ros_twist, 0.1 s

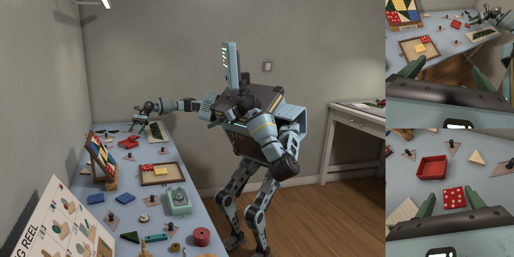R 443 -645 49, 75 28 -60, 35 -94 -1, 71. L 391 18 249, 27 -80 -54, -94 -34 3, 110. Base. Camera 1348 874 637, -65 -69 -31, -73 69 0

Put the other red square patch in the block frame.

right_twist: {linear: {x: -0.006, y: -0.024, z: -0.026}, angular: {x: 0.05, y: -0.01, z: -0.12}}
right_gripper: {position: 0.071}
left_twist: {linear: {x: 0.000, y: 0.000, z: 0.000}, angular: {x: 0.00, y: 0.00, z: 0.00}}
left_gripper: {position: 0.110}
cmd_vel: {linear: {x: 0.000, y: 0.000}, angular: {z: 0.00}}
